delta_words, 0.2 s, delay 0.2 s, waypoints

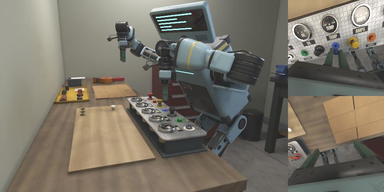R -142 75 1345, 0 100 0, -22 0 97, 110. L 93 210 842, 0 100 0, 18 0 98, 17. Base. Camera 1152, 0 24 97, 100 0 0

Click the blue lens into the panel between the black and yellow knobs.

R right 0 L left 1 down 23 away 1 close 17
